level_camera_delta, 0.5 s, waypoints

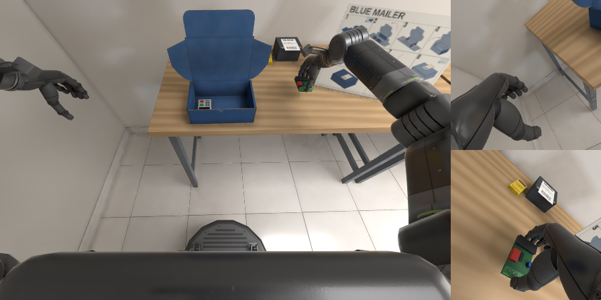R 335 426 607, 0 100 1, 0 -1 100, 80, tips 15 2 124, 21 97 125, 4 98 125, -13 97 122, -27 91 109. L -450 341 373, 0 100 0, 0 0 -100, 73, tips 15 -3 124, 21 -91 126, 4 -91 125, -12 -91 122, -27 -92 108. Base. Head 0 55. Camera 1354, 0 85 53, 100 0 0

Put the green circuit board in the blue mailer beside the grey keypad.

R406439432500499500485t500516500i500491501m500496500r500497500l499502499 L500500500500500500501t500500500i500500500m500500500r500500500l500500500 B500500500
